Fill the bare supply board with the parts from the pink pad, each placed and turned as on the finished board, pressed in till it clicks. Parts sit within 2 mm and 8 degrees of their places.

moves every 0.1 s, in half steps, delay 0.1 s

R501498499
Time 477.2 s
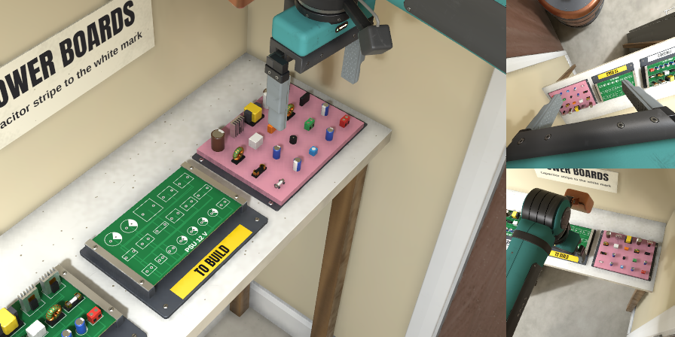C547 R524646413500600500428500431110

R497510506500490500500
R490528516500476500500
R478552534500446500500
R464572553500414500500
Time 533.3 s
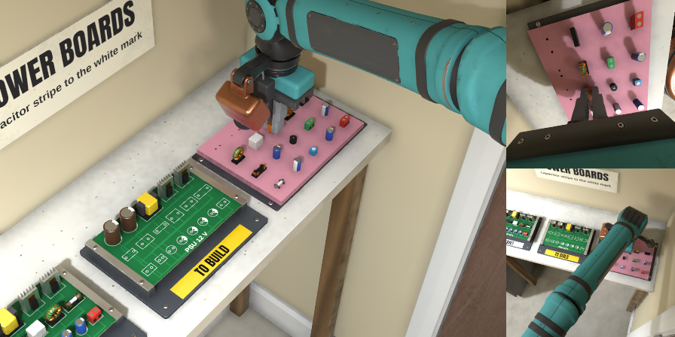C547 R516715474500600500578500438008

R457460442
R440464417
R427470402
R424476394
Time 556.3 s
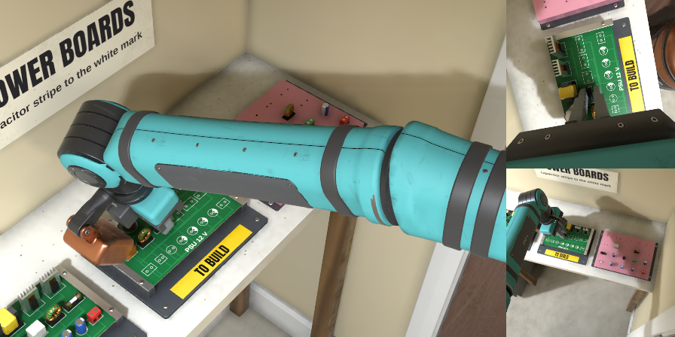C547 R476713420521594526578500438013

R503482500
R508472507498500501500
R515464519497500502500
R531464542494500505500
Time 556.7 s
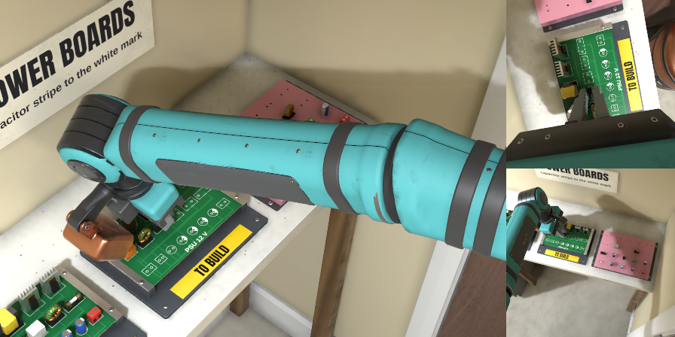C547 R476710420521594526578500438013

R549466566489500509500
R564472584486500511500
R572482594486500514500
R573492595484500515500
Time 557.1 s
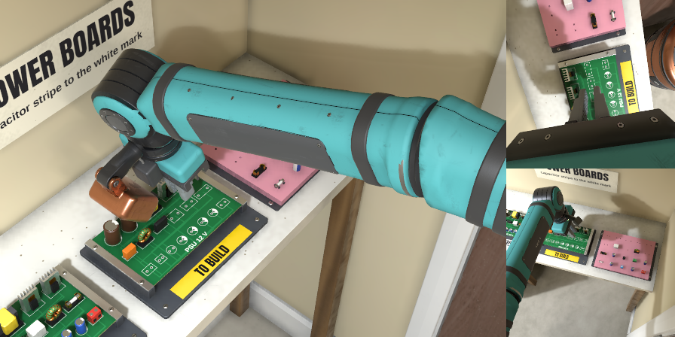C547 R484705431516597520578499438013

R573504598483500514500
R573510595483500514512
R571518597484500512500
R570520592484500512500
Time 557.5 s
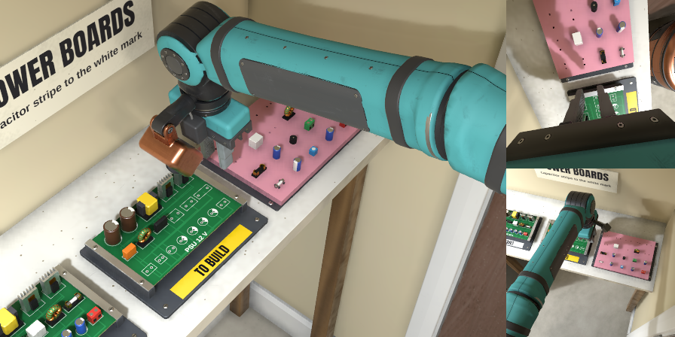C547 R496706448508599509578500438025

R568522589486500511500
R557520575489500509500
R543518558493500508500
R527514535495500504500
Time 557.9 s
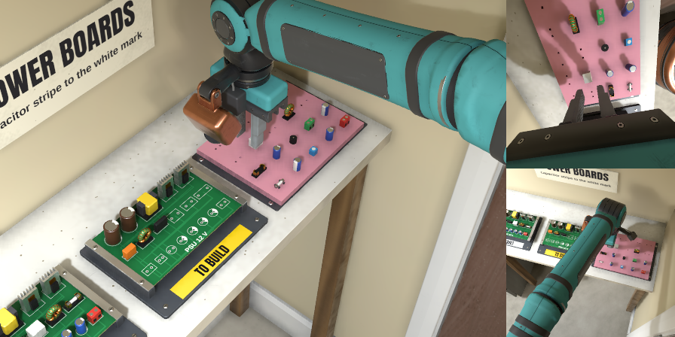C547 R507710462501600501579500438025

hold
hold
R502498499
hold
hold
